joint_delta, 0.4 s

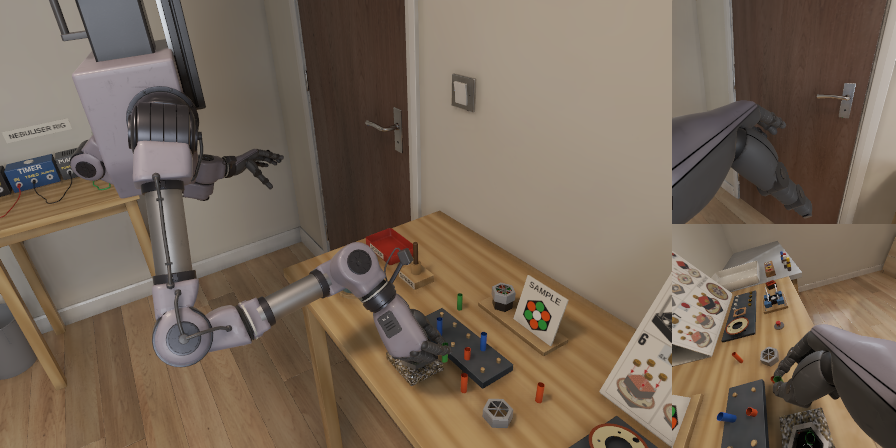R joints -16 32 114 -10 -77 139, 425 -505 104, 70 0 -72, -24 -94 -23, 0, tips 14 36 124, 21 54 126, 5 43 66, -12 41 59, -27 39 54. L joints -57 21 129 -75 -34 142, 287 328 159, 75 -15 -65, -48 -79 -38, 96, tips 15 12 123, 26 -105 124, 5 -106 125, -16 -106 122, -40 -102 103. Torso joints 563. Base. Camera 106 -1078 753, 22 84 -50, 95 -30 -10

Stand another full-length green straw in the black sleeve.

R429487576462451552500t501506498i499493498m500500501r500500500l500500500 L500499500499500500500 B500500500
